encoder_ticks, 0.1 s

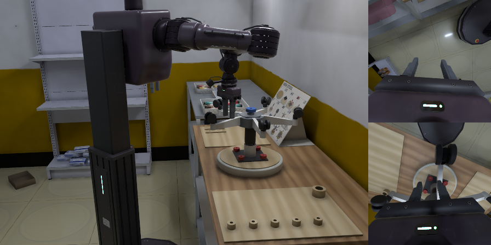R joints 74 78 -87 137 -84 -12 -12, 303 -275 271, 0 -1 -100, 34 94 -1, 38. L joints 103 55 -126 78 -66 12 -135, 521 417 252, 0 0 -100, -93 -37 0, 59. Torso joints 851. Base. Camera -868 -1113 693, 70 65 -30, 68 -74 -3
2886,2935,1061,3603,1095,1912,1907,38,3221,2679,613,2936,1292,2186,508,59,851,0,0,2048

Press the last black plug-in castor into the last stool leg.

2921,2869,1011,3581,1103,1898,2000,38,3222,2680,613,2937,1292,2186,508,59,851,0,0,2048
